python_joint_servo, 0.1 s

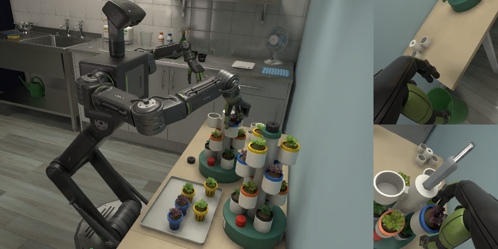R joints 91 28 -77 84 98 -67 -12, 528 -15 265, 0 2 -100, 37 93 2, 64, tips 15 7 124, 24 86 125, 6 86 126, -10 40 63, -21 38 57. L joints 106 128 -89 108 113 -82 -50, 205 538 212, 0 0 -100, -86 50 0, 62, tips 15 -9 125, 24 -85 125, 6 -85 125, -10 -40 66, -21 -39 59. Torso joints 382. Base. Camera 649 -1027 734, -26 86 -44, 95 32 6
right.servo_j([1.588, 0.484, -1.341, 1.469, 1.709, -1.161, -0.217])
right.gripper.move(0.064)
right.move_thumb(0.015, 0.007, 0.124)
right.move_index(0.024, 0.086, 0.125)
right.move_middle(0.006, 0.086, 0.126)
right.move_ring(-0.010, 0.040, 0.063)
right.move_little(-0.021, 0.038, 0.057)
left.servo_j([1.850, 2.241, -1.553, 1.882, 1.973, -1.428, -0.869])
left.gripper.move(0.062)
left.move_thumb(0.015, -0.009, 0.125)
left.move_index(0.024, -0.085, 0.125)
left.move_middle(0.006, -0.085, 0.125)
left.move_ring(-0.010, -0.040, 0.066)
left.move_little(-0.021, -0.039, 0.059)
torso.move(0.382)
base.move(0.000, 0.000, 0.000)

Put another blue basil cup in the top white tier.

right.servo_j([1.646, 0.475, -1.351, 1.445, 1.755, -1.183, -0.219])
right.gripper.move(0.063)
right.move_middle(0.006, 0.087, 0.125)
right.move_ring(-0.010, 0.040, 0.065)
right.move_little(-0.021, 0.038, 0.058)
left.servo_j([1.849, 2.240, -1.548, 1.881, 1.974, -1.431, -0.867])
left.move_thumb(0.015, -0.008, 0.125)
left.move_index(0.024, -0.086, 0.125)
torso.move(0.380)
